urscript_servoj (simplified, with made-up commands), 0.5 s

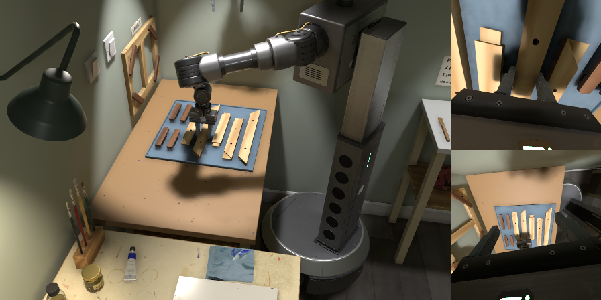R joints 132 -17 -133 59 -61 62 -140, 571 31 451, 0 0 -100, -79 -61 0, 110. L joints 78 49 -115 104 -59 -16 79, 433 359 22, 0 0 -100, 89 45 0, 39. Torso joints 814. Base. Camera -615 1512 1163, 49 -61 -62, -78 -63 1
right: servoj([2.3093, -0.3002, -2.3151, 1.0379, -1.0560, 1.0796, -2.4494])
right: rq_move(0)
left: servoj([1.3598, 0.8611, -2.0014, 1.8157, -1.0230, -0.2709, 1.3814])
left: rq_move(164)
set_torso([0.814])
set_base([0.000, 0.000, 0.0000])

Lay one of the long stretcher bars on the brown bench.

right: servoj([2.3064, -0.2995, -2.3113, 1.0411, -1.0564, 1.0730, -2.4464])
left: servoj([1.4460, 0.9757, -1.9645, 1.9791, -1.1354, -0.2592, 1.6265])
left: rq_move(186)
set_torso([0.816])
set_base([0.000, 0.000, 0.0003])
